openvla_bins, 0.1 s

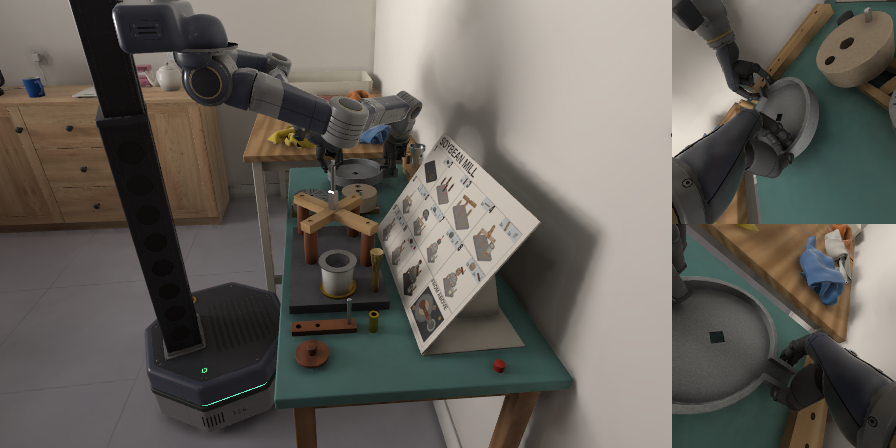R 177 -178 1297, 1 93 37, -7 -37 93, 34, tips 15 22 124, 23 72 125, 5 72 126, -10 42 56, -22 42 51. L -21 -176 1283, -1 76 65, -100 4 -5, 2, tips 16 -38 124, 26 -54 125, 6 -55 125, -10 -42 56, -22 -42 51. Base. Camera 1301, -1 -86 -51

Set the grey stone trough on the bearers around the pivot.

128 114 120 128 128 128 52 128 128 128 128 128 128 128 128 128 128 128 128 128 128 128 128 114 120 128 128 128 0 128 128 128 128 128 128 128 128 128 128 128 128 128 128 128 128 128 128
